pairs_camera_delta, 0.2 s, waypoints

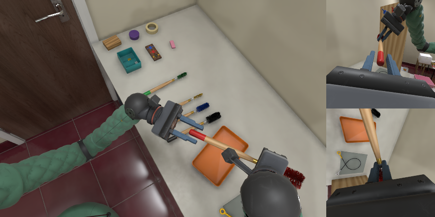R 258 146 521, 40 -2 91, 33 -93 -16, 10. L 96 74 587, 86 39 -34, -47 85 -21, 34. Camera 927, 4 -42 -91

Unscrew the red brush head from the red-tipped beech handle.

R: position x=+0 y=+0 z=+0 rotation rx=+0.0 ry=+0.0 rz=+0.0 grip=-10 | L: position x=+0 y=+0 z=+0 rotation rx=-0.1 ry=+1.9 rz=-0.9
